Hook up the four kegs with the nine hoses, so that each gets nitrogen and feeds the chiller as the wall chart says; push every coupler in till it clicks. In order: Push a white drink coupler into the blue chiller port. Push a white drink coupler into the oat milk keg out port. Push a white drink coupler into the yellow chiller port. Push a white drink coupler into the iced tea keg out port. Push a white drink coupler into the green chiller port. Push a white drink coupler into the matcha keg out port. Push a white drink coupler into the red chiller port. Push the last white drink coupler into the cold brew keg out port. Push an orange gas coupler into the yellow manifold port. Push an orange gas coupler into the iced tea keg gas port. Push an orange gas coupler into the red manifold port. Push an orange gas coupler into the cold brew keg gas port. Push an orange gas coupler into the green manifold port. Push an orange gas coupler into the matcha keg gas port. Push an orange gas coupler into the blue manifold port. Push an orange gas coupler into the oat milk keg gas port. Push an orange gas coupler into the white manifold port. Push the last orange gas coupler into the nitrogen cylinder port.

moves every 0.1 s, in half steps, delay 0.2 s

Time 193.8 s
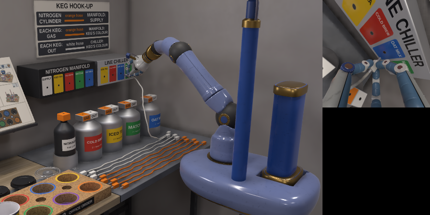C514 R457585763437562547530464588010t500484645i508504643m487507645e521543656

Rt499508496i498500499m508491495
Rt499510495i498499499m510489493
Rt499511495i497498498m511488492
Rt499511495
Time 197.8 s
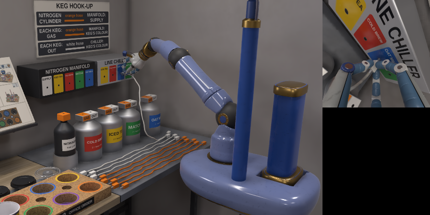C514 R451583766436564542525465590009t500485645i507503642m487507645e520550664

Rt499519489i490495493m521481483
R495502503502500502500t499523486i485492489m525479478
R493504505503500505500t499524485m526479477
R491504507503498505500t499524485
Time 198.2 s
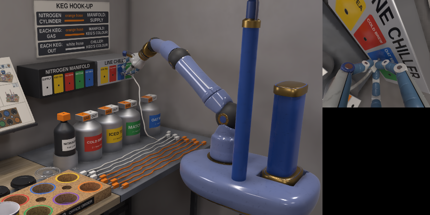C514 R451583766436564543525465590008t500485645i506502641m487507645e520550664

R488504510503500505500t499524485i487493491
R486504510501500504500t499524485
R486504510502500502500t499523486
R484506512502500502500t499523487i488493492
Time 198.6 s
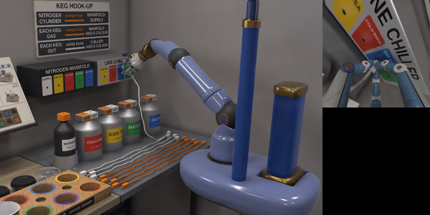C514 R450583767434561544526464589007t500485645i505502641m487507645e520551665

R484506512t499522487
Rt498523486
Rt500522487i483492487m528486480
hold
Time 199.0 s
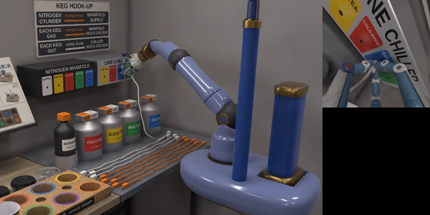C514 R449583768433560544526463589007t500485645i505501640m487506645e520552666

hold
hold
hold
R495506503t500512494i491495494m515491491
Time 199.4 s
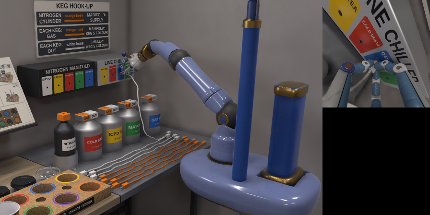C514 R449583768433560544526463589007t500485645i504501640m488507645e520552666

R500506500t500499500i500500501m500499500
Ri501500500m499500500
R500504500t500498500i501501500m498500500
R507494497t500499500i502501500m498500500
R514480490t500498500i503502500m497501500
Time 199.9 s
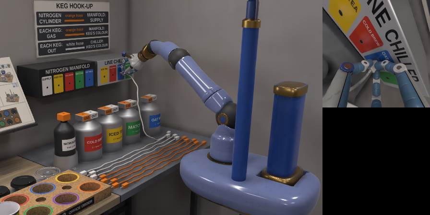C514 R449583768433559544526463589010t500483645i505501641m486508645e520551665

R527462482t500497500m497501500
R541450474t500498499m499500499
R556440467t500498500i507505503m497502500
R567436462502498498500t500498501i510506505m497502501e530442452
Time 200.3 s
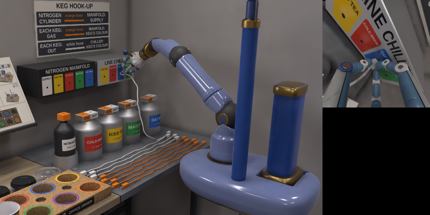C514 R452579766433559544526463589014t500481645i507503640m484509645e522547662

R581452461510492487500t500497502i510507505m496502502e531444448
R585474461516488476500t500498501i507505503
R574488468519484471500i504503502m498501501
R557496475519484471500t500499500i503502501
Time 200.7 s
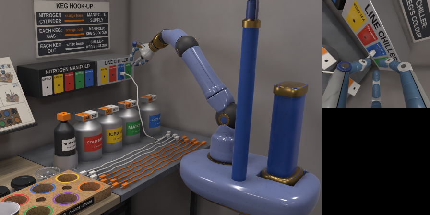C514 R468567758434560545521457588027t500477646i517509645m480511646e530532650

R537500484516488474500
R524500490511492482500
R513500494
R504500499501498496500
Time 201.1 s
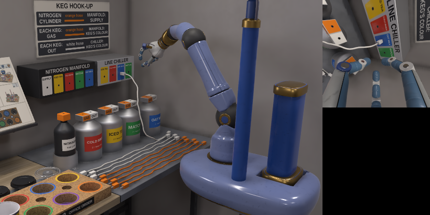C514 R479566753441565547504444583031t500476647i520511646m479512647e533527644

hold
R500500500
R506500499498500498500t500503500i498499500m503499500
R530498493495500493500t500503499i497499499m504498499
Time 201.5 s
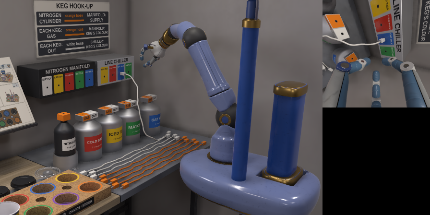C514 R480567753442567547502443582031t500476647i521512646m479512647e533527644

R555498485492500487500t500507497i491495496m510495496
R572502479492494474500t500501500i499500500m502499500
R576508480494486461500t500505499i494497498m506496497
R565518486503476456500t500498502i503502503m496502502
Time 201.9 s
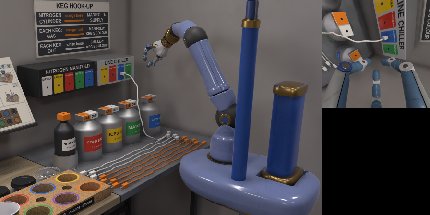C514 R488567750447572544498446584020t500481645i516509644m485509645e536526643

R552528490509470455500t500502499i498498499m502498499
R539536494515466460500t500497501i503501502m496502502e490504496
R529542497516464462500i502501501m497502501
R520546499518462464500t500498501
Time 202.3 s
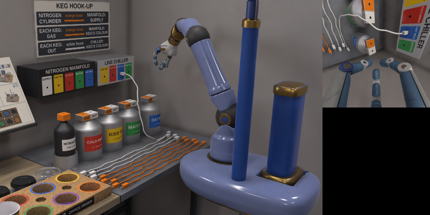C514 R501571747463584540467448579019t500482646i515509645m485508645e536526643

R518546503520460465500
R512546504522460467500
R508546503521460469500
R508544503519460469500
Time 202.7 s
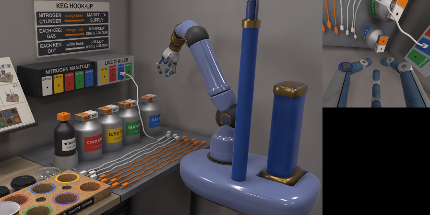C514 R506581748473586542434451557025t500479646i517510647m482510646e535525641

R506544503519460469500
R506544503520460467500
R506542503520460467500
R508542503518460466500
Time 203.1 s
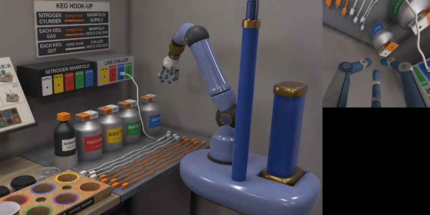C514 R508591749479585548412463528025t500480646i517510647m482510646e535525640

R508542503518460466500
R508542503516462466500
R508542503516462466500
R508544503516462464500
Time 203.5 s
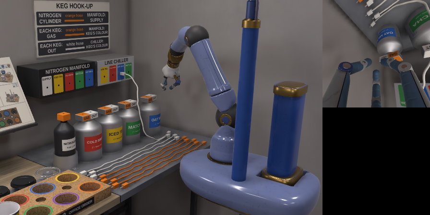C514 R509600750485583553401485496025t500480646i517510647m482510646e535525640

R506542503514462464500
R506542503512462461500
R507544505510464461500
R507544505508466461500e468518507
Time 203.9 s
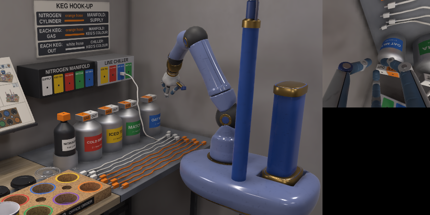C514 R511607750490581558404508472025t500480646i517510647m482510646e534526641

R506546503507466459500
R504546503507466457500
R505548505505466456500
R503550505501466458500
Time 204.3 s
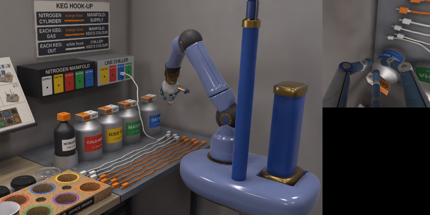C514 R512618752499579562425540448025t500480646i517510647m482510646e526531643

R501554504501468458500
R501558506501468456500
R497564508499470457500
R490580511497476467500
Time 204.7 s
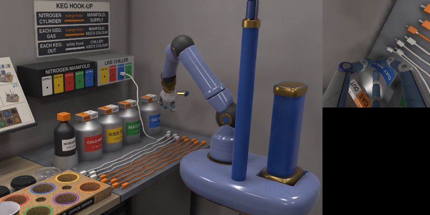C514 R513629753508577564456560433025t500480646i517510647m482510646e518538646

R486592510498484477500
R489580508500492488500
R491554507
R496526501
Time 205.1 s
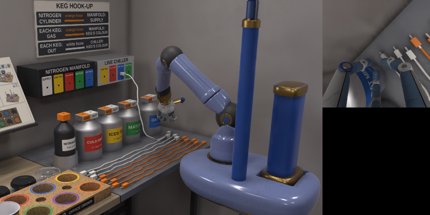C514 R511645755515575564481566427025t500480646i517510647m482510646e508551651

hold
hold
hold
R503510509502500500500
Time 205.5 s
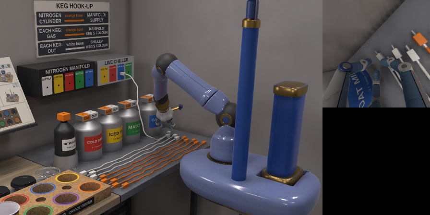C514 R510650756516575565482566427025t500480646i517510647m482510646e507554652

R503520517506502499500
R505528521509502497500
R505528521507502497500
R507530521505502497500
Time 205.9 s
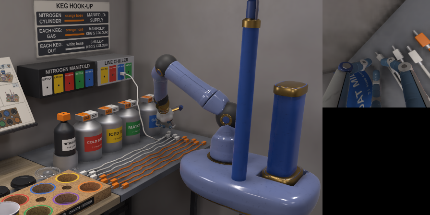C514 R511653758516573566481568429025t500480646i517510647m482510646e504559653

R507532519
R502528512502500500500
R501524506
R502518502
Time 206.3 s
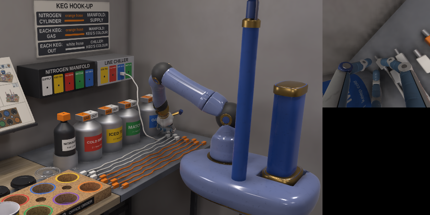C514 R512659762519571568482571431025t500480646i517510647m482510646e502566656

R502514500
R500508500
R500506500
hold
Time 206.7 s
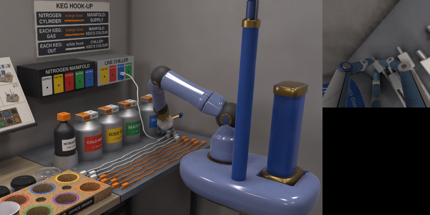C514 R512662763518571569482571432024t500480646i517509646m482510646e502568656

R502504500i500503500m500502501
hold
R502504500i501504501m500503502
Ri501505501
Rm499504502
Rt500503500i498502501m502501501
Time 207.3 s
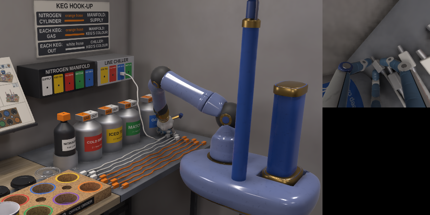C514 R512663763518570569482571432023t500479646i517508646m483508646e502569656

Rt500505500i497500501m503500501
Ri496500501m503500500
Rt500502499i497500499m504500499
Rt500505497i492497496m509497495
Rt500509495i487495493m514494492
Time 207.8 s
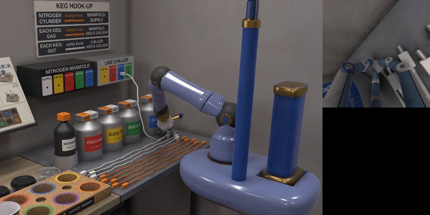C514 R512663763518571569482571432016t500484646i515506646m485506646e502569656

Rt500510495i485494492m516493491
Rt500509496i483493491m517492491
R500498500i482493490m518492490
R500492500
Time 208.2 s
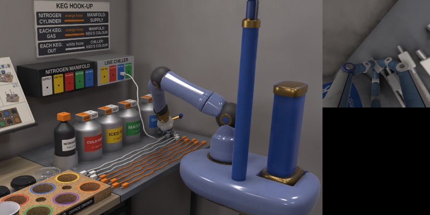C514 R512663763518571569482571432011t500488644i514505645m487505645e502569657

R500482500t500506497m518493490
R500468500i482494490
R500460500m518494490
R500460500
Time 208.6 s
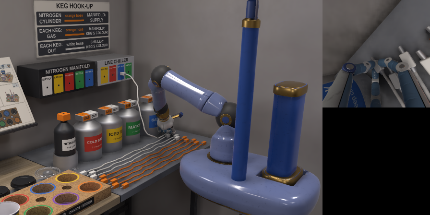C514 R512661763518571569482571432010t500489644i514505645m487505645e502568656

R500464500
R500470500i481494489
R500476500
Ri481495489m519494489
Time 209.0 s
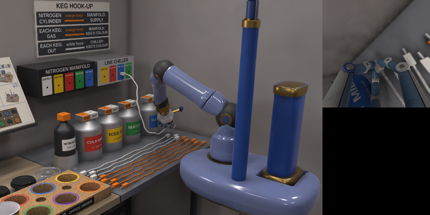C514 R512652763518571568482571432010t500489643i514505645m487505645e505561655

R500496500
Rm519495489
hold
hold
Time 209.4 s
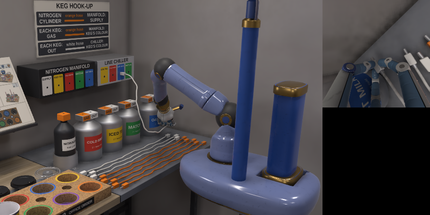C514 R512651763518571568482571432010t500489643i514505645m487505645e505560654

Ri480495489
Rt500505498
Ri480496489
Rm520495489
hold
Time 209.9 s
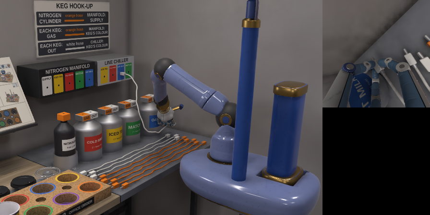C514 R512651763518571568482571432010t500489644i514505645m488505645e505560654

hold
hold
Rt500504498
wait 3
Ri479496489
Rt500503498
Rm520496489
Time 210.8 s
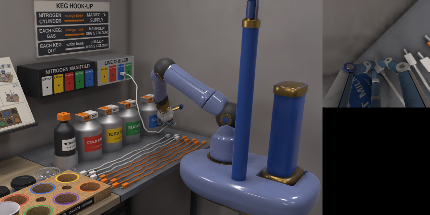C514 R512651763518571568482571432010t500489644i514506645m488505645e505560654

hold
Rt500503499
Ri480497489
hold
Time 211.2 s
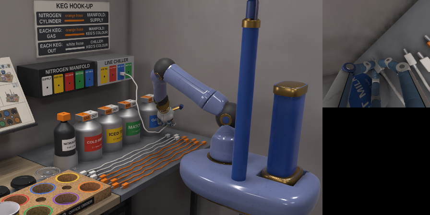C514 R512651763518571568482571432010t500489643i514506645m488506645e505560654

Ri479497489
Ri479496488m521496488
Rt500502499
Rm520496489
Ri479497489
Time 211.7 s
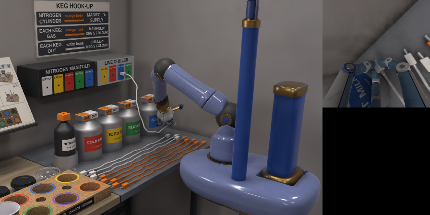C514 R512651763518571568482571432010t500489644i514506645m488506645e505560654

hold
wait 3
R500474498499502504500i479497488m521496488e506484491
R503450496500506510500t500501499e514466486
R503436494503516521500e525450486
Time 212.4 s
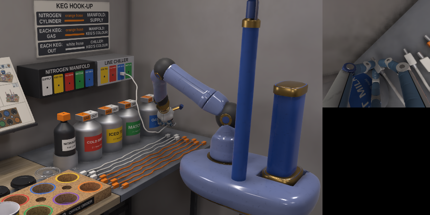C514 R512649763518571568481571432010t500489644i514506645m488506645e505559654

R505438495503524531500t500501500e532448489
R505442495504528537500
R505446497504528539500
R503448496502530539500
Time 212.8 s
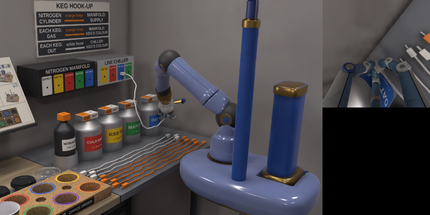C514 R513637761513572568457566438010t500489644i514506645m488506645e511548651

R503452496500530538500
R503452496500530536500i478497488
R505456497500530536500
R503458496500530538500
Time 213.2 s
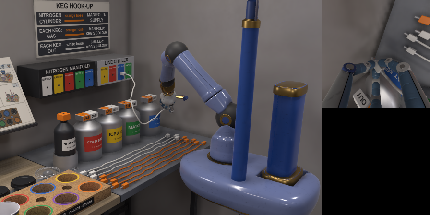C514 R513627760507574566429550451010t500489644i514506645m488506645e518540649

R503458496498530538500t501500500
R505458497498530536500
R504458499498530536500
R503460496496530538500m521497488
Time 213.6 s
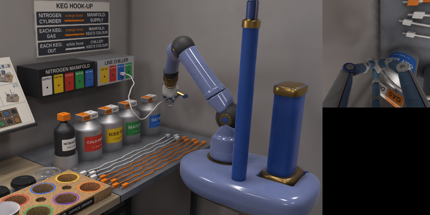C514 R514619759502576565411530467011t500489644i514506645m488506645e522536648

R503460496496530538500
R503460496494530536500
R502460498494530536500
R500460498494532536500m521496488
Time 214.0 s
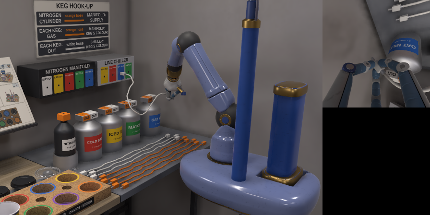C514 R514610759495577564400501490011t500489644i514506645m488506645e529531645

R500460500492532535500
R494460501492530535500
R489460504492530537500e501498496
R483464505492532537500e494502499
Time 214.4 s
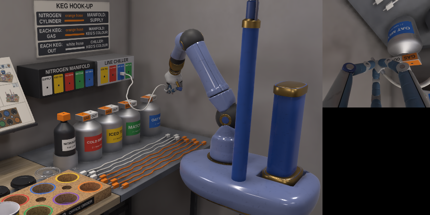C514 R514602759489578562404475514011t500489644i514506645m488506645e531528644

R476468508490530535500
R473472514490530535500
R467478517490530537500
R461486518490532535500
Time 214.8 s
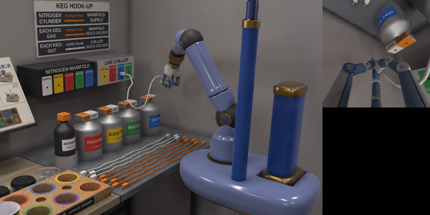C514 R509595760482578560419454536011t500489644i514506645m488506645e530529644

R456492519488532535500
R452496523486530534500
R449502526488528535500
R440522531492522525500
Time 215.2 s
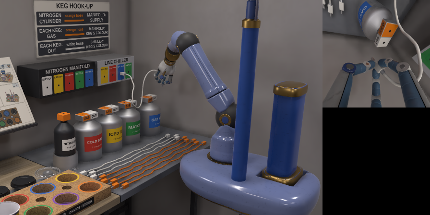C514 R500593764476578558444440557011t500489644i514506645m488506645e526534649

R440542531495512515500
R456548521499504508500
R482540511
R495522503
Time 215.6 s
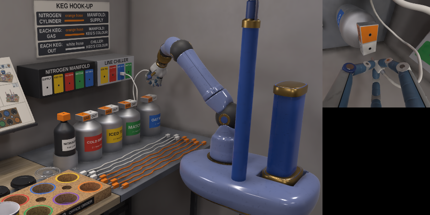C514 R488600770473578557458437566011t500489644i514506645m488506645e521542655

R498508500
hold
hold
hold
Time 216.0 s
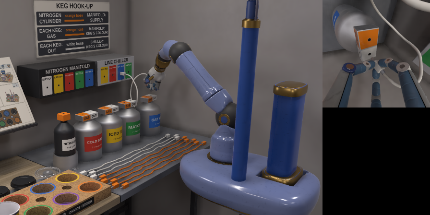C514 R488603771472577557458437565011t500489644i514506645m488506645e520543656

hold
Rt501500500
Rt501500500
Rt501500500
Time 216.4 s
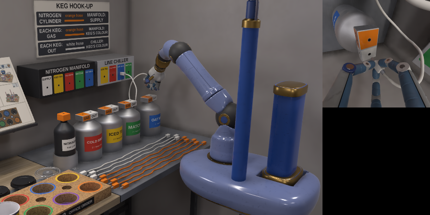C514 R488603771472577558458436565011t500489644i514506645m488506645e520543656

Rt501500500
Rt501500500
Rt501500500
R502504502t501500500
R501510504503500505500t501500500e498502500
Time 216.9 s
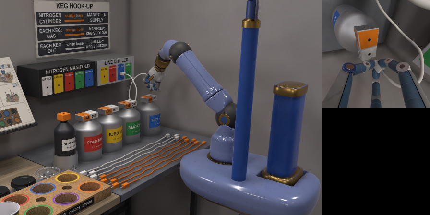C514 R488603771472577558458436565011t500488644i514506645m488506645e520543656

R501516504505500509500t501500500
R502516502t501500500
R502514502503500505500t501500500
R500510502501500504500t501500500
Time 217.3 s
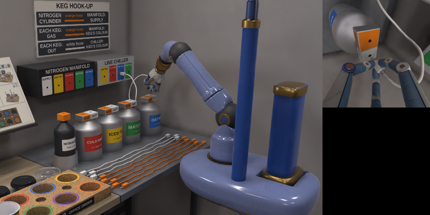C514 R488605771470575559461434564011t500488644i514506645m488506645e521543656

R502506502t501500500
Rt501500500
R500500500502500500500t501500500
hold
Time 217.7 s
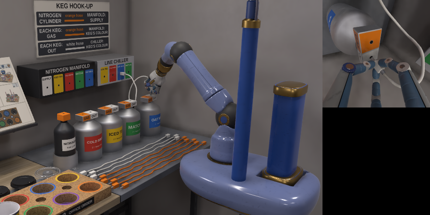C514 R488607772468574560462433563011t500488644i514506645m488506645e521543657

hold
hold
R498500498498500500500
R499500496496500499500
R499502496
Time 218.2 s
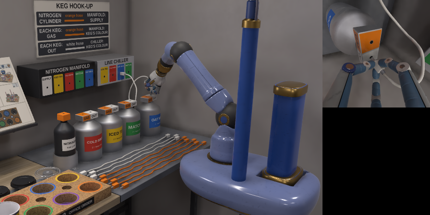C514 R488607772468573560462432563011t500488644i514506645m488506645e521542657

R500504498
R500508500
R502510500
R500508500
